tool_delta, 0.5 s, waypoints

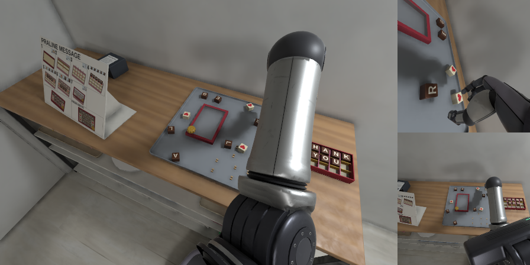R 300 561 553, 16 98 12, -18 -9 98, 27, tips 12 12 105, 12 67 106, 6 36 62, -8 34 56. Base. Head -46 52. Camera 1426, 0 78 62, 100 0 0

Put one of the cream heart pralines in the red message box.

R548582510501495475501t500500500i500501500m500500500r500500499
